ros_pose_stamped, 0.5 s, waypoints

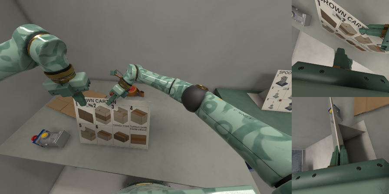R 481 172 247, -29 69 -66, 86 -12 -50, 3. L 400 235 344, 0 0 -100, 17 -98 0, 0. Base. Head -3 46. Camera 132 -4 639, 70 -4 -72, -5 -100 0
right_pose: {position: {x: 0.4813, y: 0.1724, z: 0.2470}, orientation: {x: -0.744, y: -0.527, z: -0.090, w: 0.400}}
right_gripper: {position: 0.0027}
left_pose: {position: {x: 0.4004, y: 0.2346, z: 0.3438}, orientation: {x: -0.996, y: -0.087, z: 0.000, w: 0.001}}
left_gripper: {position: 0.0000}
base: {forward: 0.0000, left: 0.0000, turn_left: 0.000}
head: {pan: -0.054, tilt: 0.800}

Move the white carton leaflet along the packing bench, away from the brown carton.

right_pose: {position: {x: 0.4843, y: 0.1618, z: 0.3397}, orientation: {x: -0.747, y: -0.524, z: -0.092, w: 0.399}}
right_gripper: {position: 0.0000}
left_pose: {position: {x: 0.4007, y: 0.2346, z: 0.3437}, orientation: {x: -0.996, y: -0.087, z: 0.000, w: 0.001}}
base: {forward: 0.0002, left: -0.0001, turn_left: 0.000}
